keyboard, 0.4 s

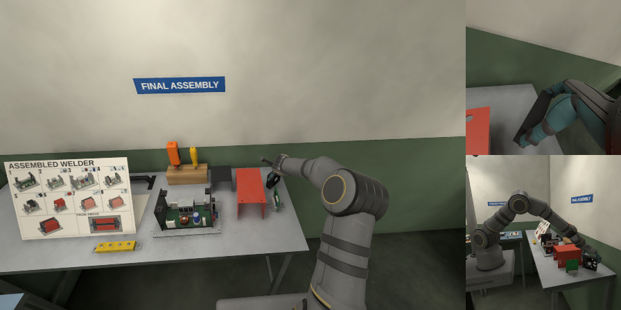R 195 626 621, -24 94 24, 71 0 71, 81, tips 12 -10 103, 18 86 105, 3 81 105. Base. Camera 713, 0 64 77, 100 0 0

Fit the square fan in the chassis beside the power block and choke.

> a6 r62 s13 q2 x15
